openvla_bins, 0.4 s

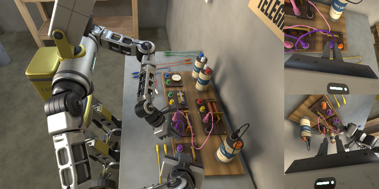R 134 205 598, 24 -9 97, -95 -22 22, 24. L 154 183 789, 70 61 38, -17 66 -74, 11. Base. Camera 845, -2 -66 -75

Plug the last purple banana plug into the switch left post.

128 128 128 128 128 128 56 137 142 134 144 169 126 0 128 128 128
